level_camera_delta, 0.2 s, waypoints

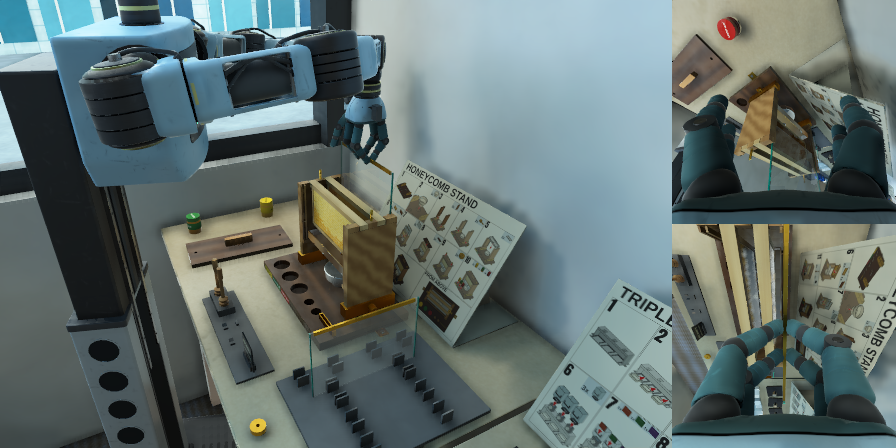R 64 367 998, 0 100 0, 89 0 46, 0, tips 19 -5 131, 19 8 131, -19 7 131, -19 -6 130. L 59 417 1230, -4 97 -26, 99 0 -17, 112, tips 19 66 131, 19 -66 131, -19 -66 131, -19 66 132. Base. Camera 717, 0 48 88, 100 0 0

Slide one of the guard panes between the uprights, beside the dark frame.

R500546500501500499500t500522487i500467476m500468477r500530479 L500500499500500501500t500500500i500500500m500500500r500500500 B500500500
